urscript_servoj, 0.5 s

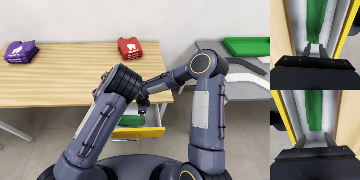R joints -5 58 16 101 -55 42 -27, 446 -56 822, 0 -1 -100, 100 -1 0, 66. L joints -45 72 -56 107 -118 -39 49, 444 149 808, 1 0 -100, -100 1 -1, 29. Torso joints 549. Base. Head -2 52. Camera 49 -3 1556, 61 -2 -79, -4 -100 0
servoj([-0.0862, 1.0110, 0.2853, 1.7623, -0.9633, 0.7403, -0.4676]) # right
rq_move(102) # right
servoj([-0.7811, 1.2613, -0.9856, 1.8622, -2.0570, -0.6724, 0.8473]) # left
rq_move(187) # left
set_torso([0.549])
set_base([0.000, 0.000, 0.0000])
set_head([-0.0363, 0.9070])

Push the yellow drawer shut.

servoj([-0.0056, 0.8132, 0.3585, 1.8438, -0.8676, 0.8354, -0.6003]) # right
servoj([-0.9299, 1.1807, -1.0610, 1.9645, -2.1103, -0.7220, 0.9189]) # left
